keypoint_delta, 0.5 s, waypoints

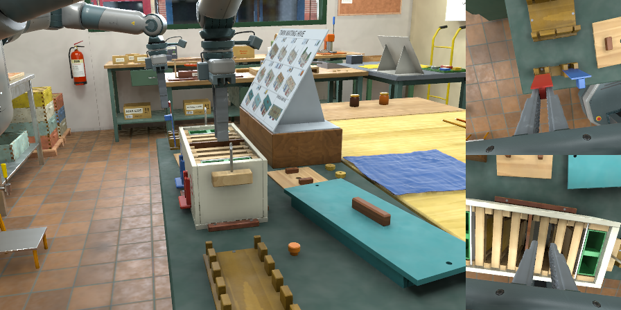R -32 235 943, 0 100 0, 19 0 -98, 22. L -240 257 1475, 5 100 1, 19 0 -98, 12. Base. Camera 393, -1 29 96, 100 3 0

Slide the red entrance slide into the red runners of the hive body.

R617473457500499501500499501 L491401454497501505499501496 B500500500
